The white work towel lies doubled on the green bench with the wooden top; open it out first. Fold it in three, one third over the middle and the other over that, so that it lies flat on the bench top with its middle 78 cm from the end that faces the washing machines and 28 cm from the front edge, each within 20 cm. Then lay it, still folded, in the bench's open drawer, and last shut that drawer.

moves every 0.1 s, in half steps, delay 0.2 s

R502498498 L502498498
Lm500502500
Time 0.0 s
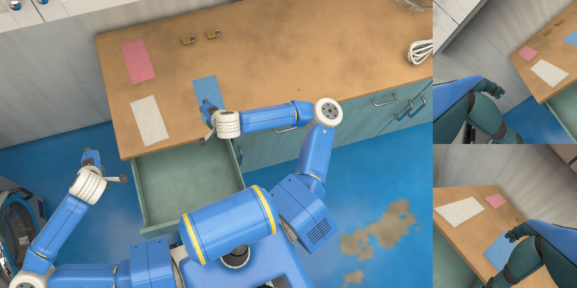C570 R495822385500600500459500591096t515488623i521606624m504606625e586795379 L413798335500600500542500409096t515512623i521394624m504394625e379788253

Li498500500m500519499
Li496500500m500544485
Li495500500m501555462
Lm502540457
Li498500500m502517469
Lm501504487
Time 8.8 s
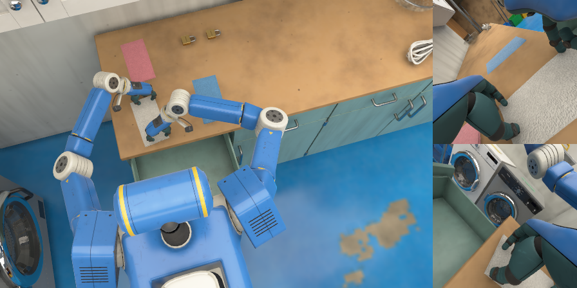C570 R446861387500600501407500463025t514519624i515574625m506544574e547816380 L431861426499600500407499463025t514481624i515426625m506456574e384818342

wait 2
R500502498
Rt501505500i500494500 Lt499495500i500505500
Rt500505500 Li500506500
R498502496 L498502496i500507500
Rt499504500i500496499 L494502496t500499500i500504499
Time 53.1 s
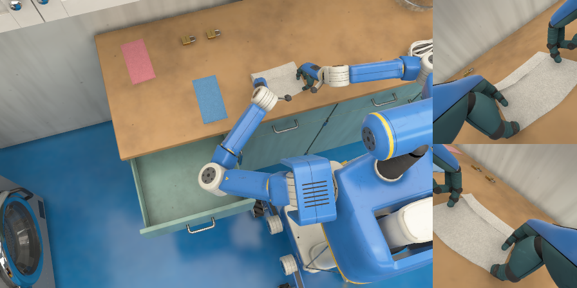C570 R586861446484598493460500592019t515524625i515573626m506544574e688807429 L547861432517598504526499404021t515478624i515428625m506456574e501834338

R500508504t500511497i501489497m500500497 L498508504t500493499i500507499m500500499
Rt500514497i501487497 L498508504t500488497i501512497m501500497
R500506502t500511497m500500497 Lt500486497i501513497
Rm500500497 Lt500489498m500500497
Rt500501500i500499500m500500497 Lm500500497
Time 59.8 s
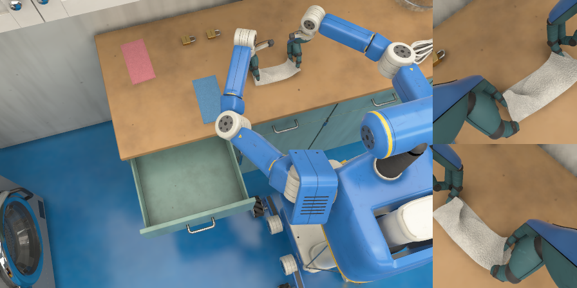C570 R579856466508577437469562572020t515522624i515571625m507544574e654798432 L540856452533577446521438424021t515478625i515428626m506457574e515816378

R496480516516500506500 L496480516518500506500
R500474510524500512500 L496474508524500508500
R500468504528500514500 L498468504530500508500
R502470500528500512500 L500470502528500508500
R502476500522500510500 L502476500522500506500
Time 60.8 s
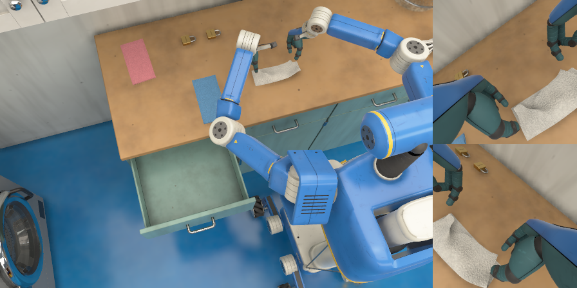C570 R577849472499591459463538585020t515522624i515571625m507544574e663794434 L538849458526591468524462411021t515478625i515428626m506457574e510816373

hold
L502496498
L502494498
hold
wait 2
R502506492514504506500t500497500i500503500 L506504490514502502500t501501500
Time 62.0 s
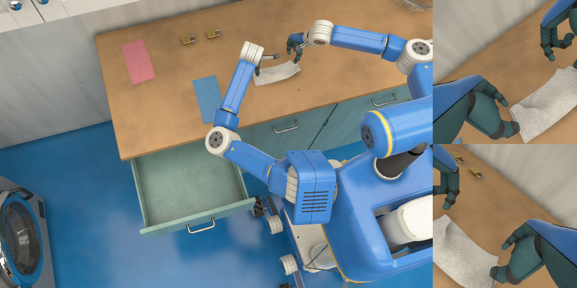C570 R577853471491597477466518592024t515520624i515574625m507544574e669796434 L540852456521597485521481404021t515479625i515428626m506457574e507821366

R504520478512502506500 L506522488518506504500
R508518480 L500524494
R510516478 L498524496502500500500
R510514478 L496520496
R512508484 L498512496
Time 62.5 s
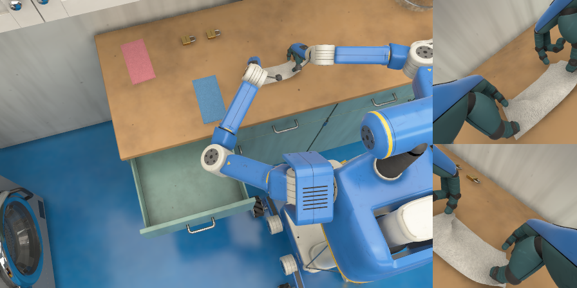C570 R577859466484598493469502595025t515519624i515574625m507544574e676801433 L542859453517599504516501401021t515479625i515428626m506457574e503828352

R514504492
R516500500 L500502498
R516498500
R518498502
R516494500 L500498498i499500500
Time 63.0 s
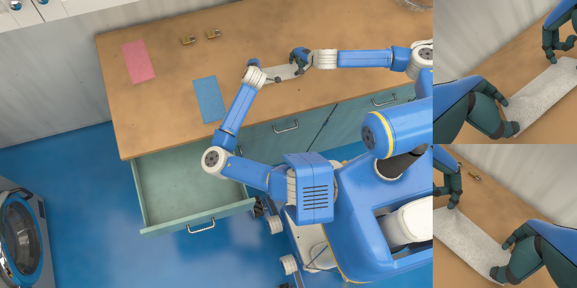C570 R580861464484598493469502595025t515519624i515574625m507544574e678802432 L541861453517598505516502401021t515479625i515428626m506457574e504830351

R512478500 L500482498
R506460500e506476504 L500462498
R504448500e502468506 L500446500
R504450498 L502446498
R502468496 L502462498
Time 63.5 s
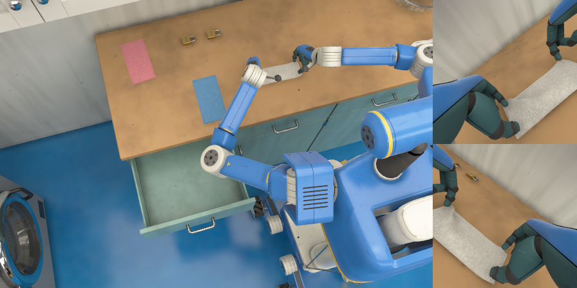C570 R583856464484598493469502595025t515519624i515574625m507544574e681800432 L541857453517598505517502401022t515479625i515428626m506457574e503829351

R502484498
hold
hold
hold
hold
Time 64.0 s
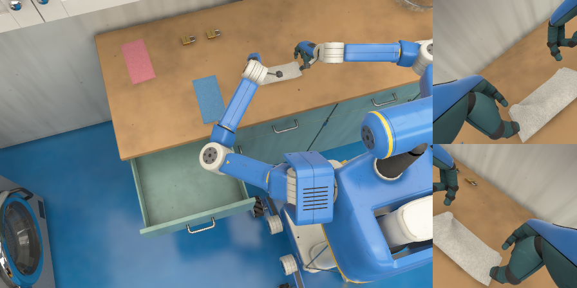C570 R583851464484598493469502595025t515519624i515574625m507544574e682796433 L541851453517598504517502401022t515479625i515428626m506457574e502826353

R504512500502502500500 L514506502498500500500
R508526500504502502500 L524518508496500500500
R508532498504500502500 L532526512496500500500
R504528498504500502500 L530526512496500500500
R500522496 L518524506
R496520494 L504520500
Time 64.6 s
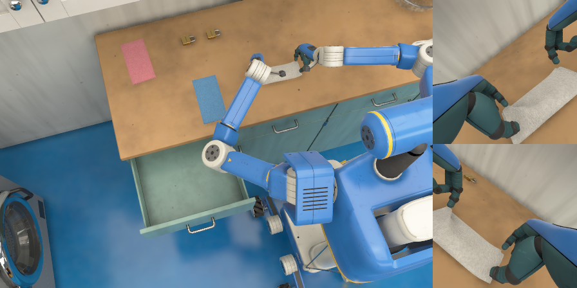C570 R584856464483598495470500595025t515519624i515574625m507544574e683799432 L545855455517599502517499401022t515479625i515428626m506457574e504827356

R494518496 L494520496
R492516496 L490518494
R494510496 L490510494
R498502498 L488502494
L488498496i501500500
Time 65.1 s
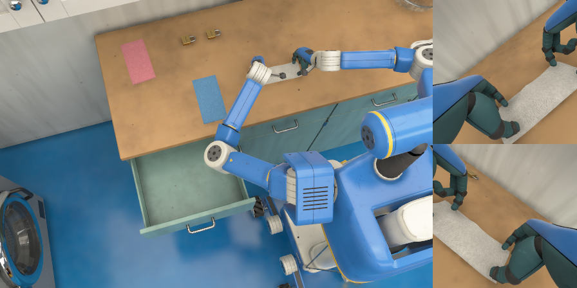C570 R582861464483598496470499595024t515519624i515574625m507544574e681803432 L545860455517599501517498401022t515479625i515428626m506457574e506829356

L488500496
L488500496
R502498498 L488496496
R502482498 L492480496
R502464498t501500500e500474506 L496464498i499500500
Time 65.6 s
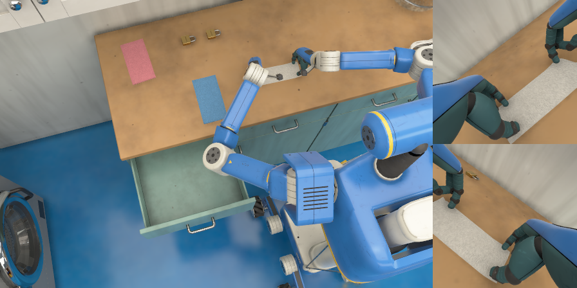C570 R582861464483598496470499595024t515519624i515574625m507544574e681803432 L542861454517599502516499401022t515479625i516428626m506457574e505829354

R500450500e500472506 L502452500
R502452498e498470506 L502454498
R502468498e500486502 L502468498
R502484498
hold
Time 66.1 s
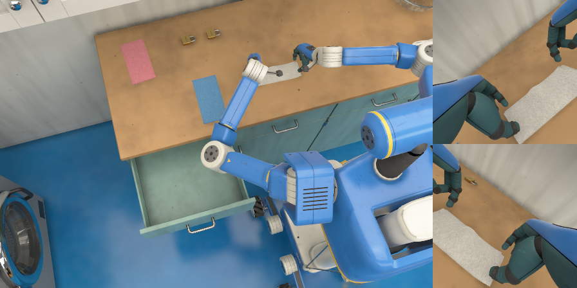C570 R582853464483598496470499595025t516519624i515574625m507544574e682798433 L541853454517599501517499401022t515479625i515428626m506457574e503826355

hold
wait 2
R500500498t500494500i500506500 L504502498t500505500i500495500
R498506496t500489500i500511500 L506506496t500513500i500487500
R496510496 L506510496
R496510496498500500500 L506510496502500500500
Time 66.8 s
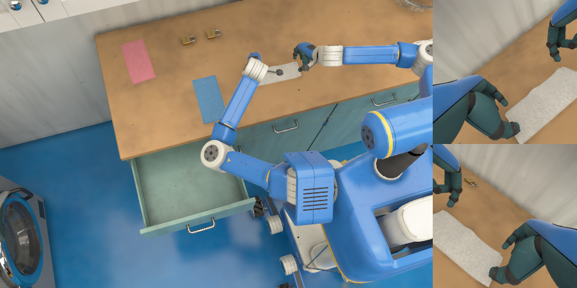C570 R582852464483598496470499595029t516517624i515578625m507544574e682798433 L542853454517599501517498401026t515481625i515425626m506457574e503826355

R496510496 L506510498
R498510496 L506510498
R498510496 L506510498
R498512496 L504512496
R500516496 L504516496
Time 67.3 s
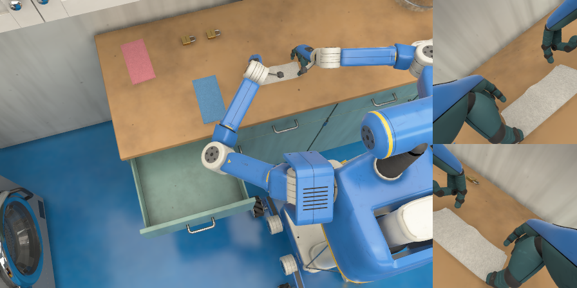C570 R581856463483598495470500595041t516509624i515585625m507544574e680799433 L543856453517598502517499401041t515492625i515415626m506457574e504827354

R500520496 L502520498
R500522498 L502522498
R500522498 L502520498
L502512498
R502504498
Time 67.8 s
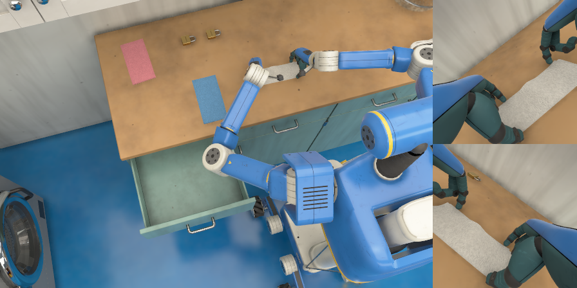C570 R580861463483598495470500595041t516509624i515585625m507544574e680802432 L543861453517599502517499401041t515492625i515415626m506457574e505829353

R502504500
L500504500
Rt499500500
Rt500507500i500494500 Lt500493500i500505500
Rt500506500
hold
Ri500495500 Li500505500
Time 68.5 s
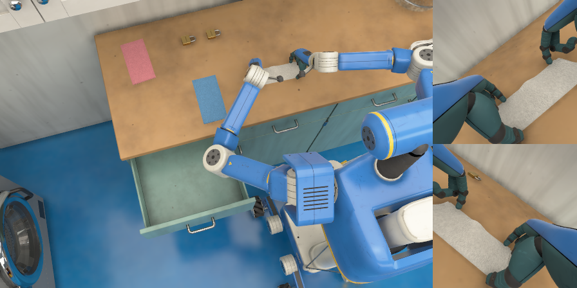C570 R580861463483598495470500595041t515509624i515585625m507544574e679803432 L543861453517599503517500401040t515491625i515415625m506457574e505830353

Ri500495500 Lt500497500i500505500
Rt500499500i500495500 Lt500497500i500505500
Ri500495500 Lt500496500i500505500
Ri500495500 Li500505500
Rt499500500 Lt500495500i500505500
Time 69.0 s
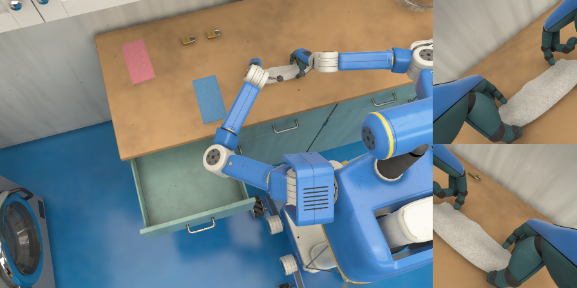C570 R580861463483598495470500595034t516511624i515578625m507544574e679803432 L543861453517599503517500401033t515486625i515421625m506457574e505830353

Ri500495500 Li500505500
Ri500495500 Lt500495500i500505500
Lt500495500i500506500
Ri500495500 Lt500495500i500506500
Ri500495500 Lt500494500i500506500
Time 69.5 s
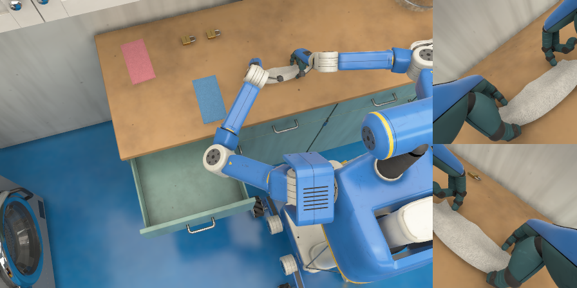C570 R580861463483598495470500595033t516510624i515572625m507544574e679803432 L543861453517599503516500401028t515483625i515425626m506457574e505830353

Ri500495500 Lt500494500i500506500
Ri500494500 Lt500494499i500507499
Ri500494500 Lt499493499i500508499
R504504498498500498500i500493499 Lt499494499
Ri501492499 Li500505500
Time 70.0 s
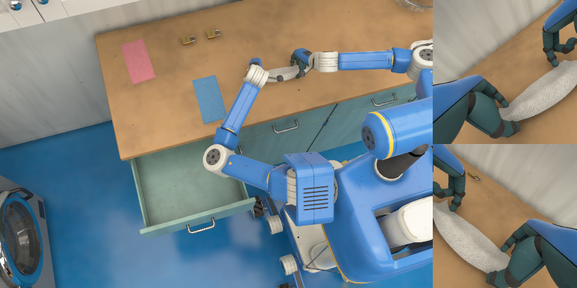C570 R580861463483598495470499595031t516510624i515568626m507544574e679803432 L543861453517598503516500401019t516478625i515431626m506457574e505830353

Lt500495500i501505500
Ri500494500 Li500505500
Ri500494500 L500504498t500495500i500506500
Ri500493500 Lt500495500i500506500
Ri501492499 Lt500495500i501507500
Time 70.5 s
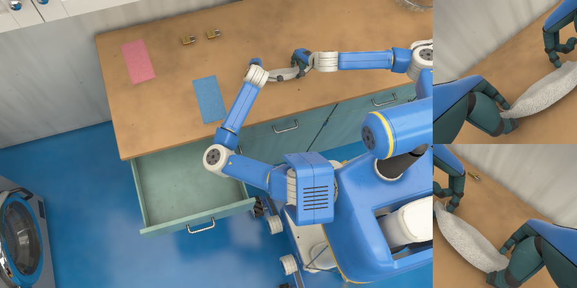C570 R580861463483598495470500595028t515510624i516562626m507544574e679803432 L543861453517598503516500401010t515472625i516437626m506457574e505830353

Ri501492499 Lt500494500i501507500
Rt500508500i501493498 Lt500494499
Rt500513499i502490496m500500498 Lt500493500i500502499
Rt500517499i502487495m500500497 Lt500492499
Rt500515498m500500497 Lt500494498i501509497
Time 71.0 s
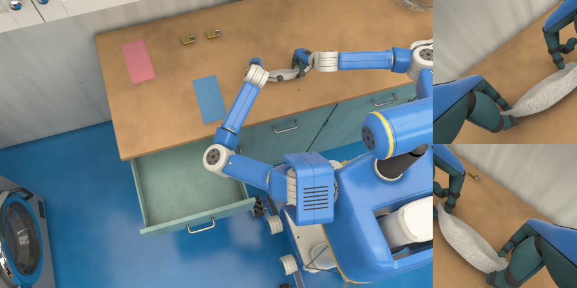C570 R580861463483598495470500595024t516510624i516554626m507544574e679803432 L543861453517598503516500401003t515468625i516443627m506457574e505830353

Ri501493498m500500497 Lt500489496i502514495m500500498
Rt500509499i501494499m500500497 Lt501484495i503518494m500500497
Rt499508499i501494498m500500497 L500506498500500500500m500500497
Rt499510498i501493497m500500497 Lm500500497
Rt499511498i501493497m500500497 Lm500500497
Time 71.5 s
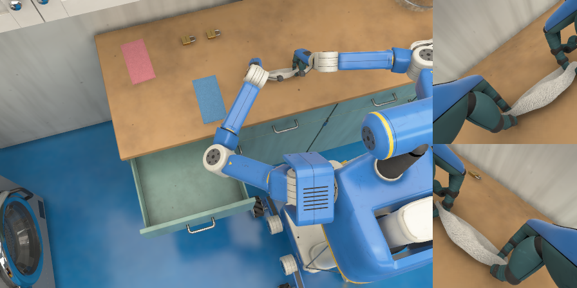C570 R581861462484598494470501595006t516523624i518544623m507544569e679803432 L543861453517598503517500401001t516468625i516448626m506457572e505830353

Rm500500497 Lm500500497
Rt500512498i502493497m500500497 Lm500500497
Lm500500497
Rt500511498i500494497m500501498 Lm500500497
Ri497496498 Lm500500497
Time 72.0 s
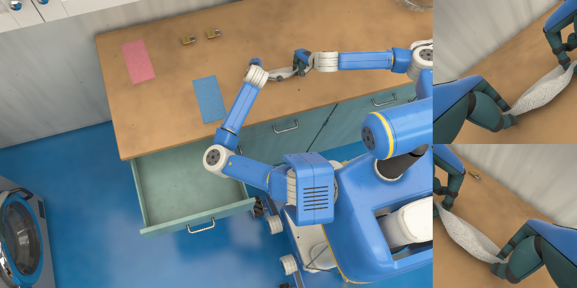C570 R580861462483598494470501595001t516526624i519541622m507544564e679803432 L543861453517598503516500401000t516468625i516448626m506456568e505830353

Rt500511498
Ri499494497 Lm500499498
hold
Lm500499499
hold
hold
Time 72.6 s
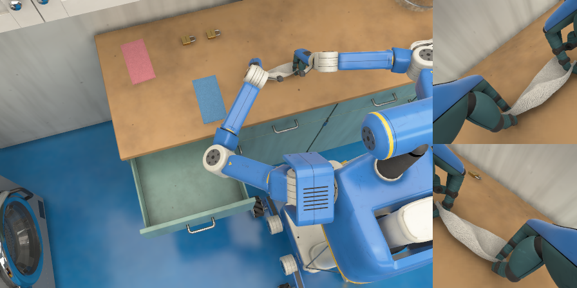C570 R580861462483598494470500595001t516528624i518542623m507545563e679803432 L543861453517598503516500401001t516467625i516448626m506455563e505830353

L502504500
hold
R502502502
hold
R502500502 L500502500
hold
R502498500 L500500500
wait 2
Rt500506498i501496498
R502498500t500503500i500499500m500500501
Rm500500502
Rm500499502
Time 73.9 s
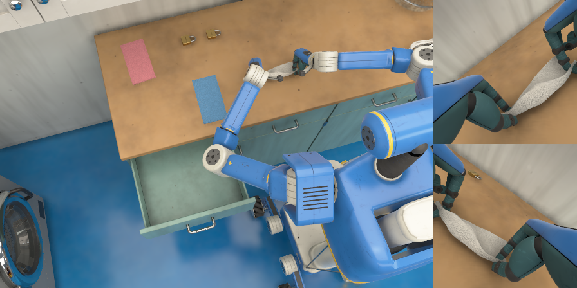C570 R580861462484598494470501595001t516528624i518543623m507545563e679803432 L543861453517598503516500401001t516468625i516448626m506455563e505830353

Rt500504499m500499502
hold
R502488500 L502490498t500484495
R502468500t500503499m500500501 L502470498i503514495
R500448500e502472506 L500450500t500485495
R500436498i500499500m500500501e502460508 L500436498i502513495
R502436496m500500501e502466506 L502434498t499485496
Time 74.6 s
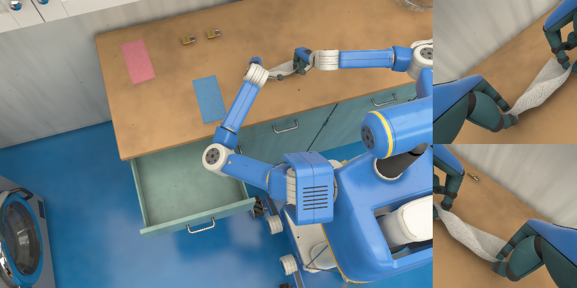C570 R581858463484598494470501595001t516528624i518544623m507544566e680802432 L543858453517598503517500401001t517467625i518448626m506455563e505829353

R502440498e504472504 L502440498
R502456498t500502500e502482502 L502456498
Rm500500501e498488502 L502478498i501512495
hold
R500498498
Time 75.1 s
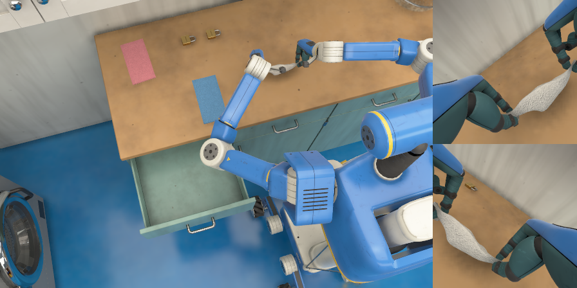C570 R581845463484598494470500595001t515528624i518543623m507544567e680794434 L543846453517598503517500401002t517469626i518450625m506455563e503824356

Lt500483495
L502496498
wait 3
B499501500
B496506500
B492512500
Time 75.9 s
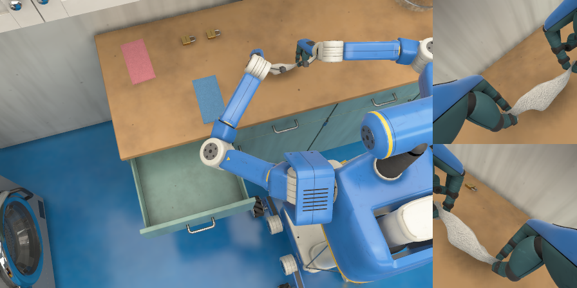C570 R581845463484598494470501595001t515528624i518544623m507544568e680794434 L543845453517598503517500401001t516467625i518447626m506455563e503824357

B488519500
B484526499
B480532499
B476537500
B473542500
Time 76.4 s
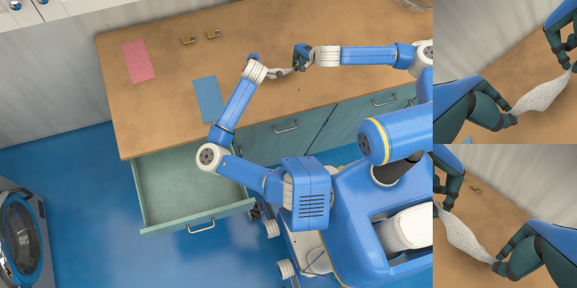C570 R576845456483598494470501595001t515528624i518544623m507544568e675794427 L539845447517599502516500401001t516467625i518447626m506455563e497824350

B470546499
B467551499
B465554500
B463558500
B461561499
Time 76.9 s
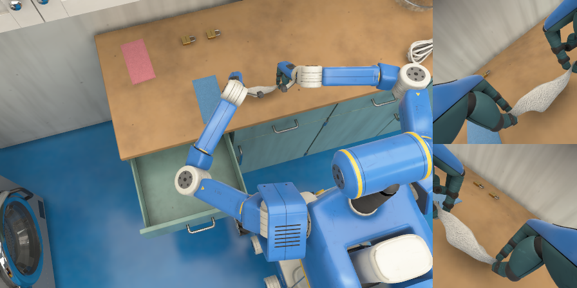C570 R558845436483598494470501595001t515528624i518544623m507544568e657794406 L521845426517599502516500401001t516467625i518447626m506455563e480824329

B461562499
B461562499
B460562500
B460563500
B461561499
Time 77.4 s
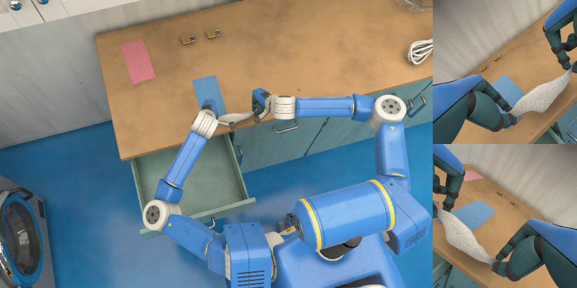C570 R534845407484598494470500596001t515528624i518544623m507544568e634794378 L497845398517598503516500401001t516467625i518447626m506455563e456824301

B462560499
B463557500
B466553500
B468549499
B471545499
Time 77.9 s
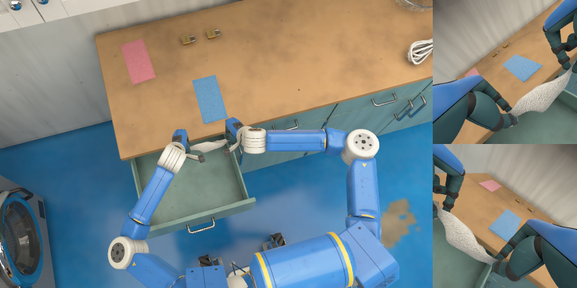C570 R510845378484599495471500596001t515528624i518544623m507544568e609794349 L472845369517598503516500401001t516467625i518447626m506455563e431824273

B474540500
B478535500
B482529500
B486523500
B489516500
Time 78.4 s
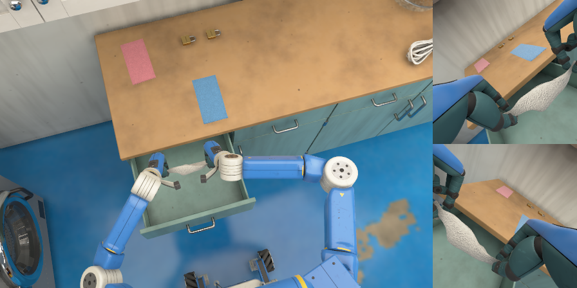C570 R492845358484599495471500596001t515528624i518544623m507544568e592794328 L455845348517598503516500401001t516467625i518447626m506455563e414824253

R506498502 B494509500
hold
hold
hold
hold
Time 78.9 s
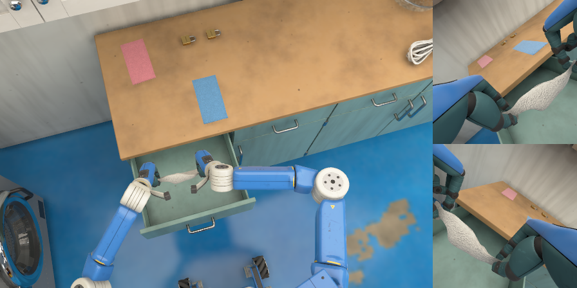C570 R486845351484599495471500596001t515528624i518544623m507544568e587794321 L449845342517598503516500401001t516467625i518447626m506455563e408824246

hold
R502518502500498500500 L504520500500498500500
R508546512500496500500 L510546508500496500500
R516580524500494500500 L516580516500494500500
R518598530502492500500 L518596522500492500500
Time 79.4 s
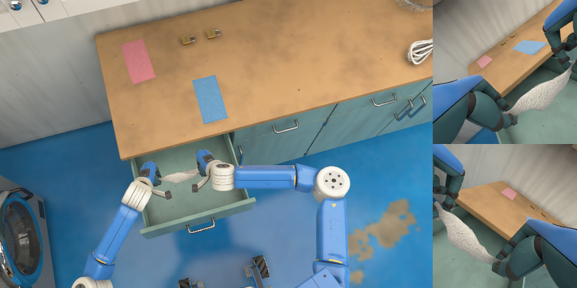C570 R487846352484598494470500596001t515528624i518544623m507544568e586794321 L450846342517598503516500401001t516467625i518447626m506455563e408824246

R516608528502492500500e502552488 L518610520500492500500
R512610522500494500500e494550488 L514610516502494500500
R508610516500496502500t500503499e486552488 L508612510502496500500t500485496
R504608510t500504499i500498499 L504608508
R502594504t500502500i500499500 L502594504
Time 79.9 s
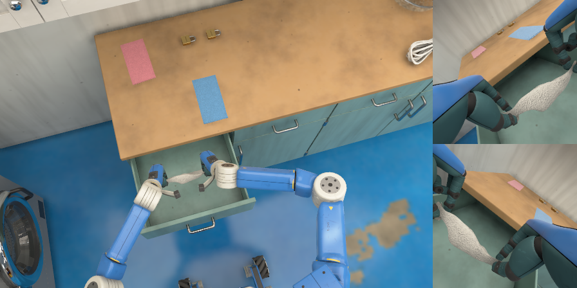C570 R490869358484599494465501594001t515528624i518544623m507544568e587805319 L453869347517598503521499402001t516467625i518447626m506455563e415834245

R502578500 L502578498
R504562494 L502560494
R504548490t500502499 L504546490
R504540486t500502499 L504540486
R506538482 L506538482
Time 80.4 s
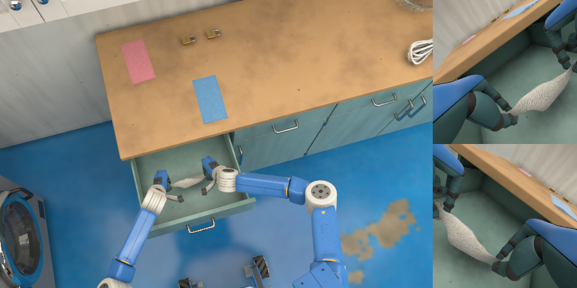C570 R491891359484598493464501593001t515528624i518544623m507544568e584817315 L454891348518598504522500402001t516467626i518447626m506455563e421841243

R506532480e498516492 L506532482
R506526482 L506528480
R506520482 L506520482
R506520482 L506520482
R506518482 L506518482
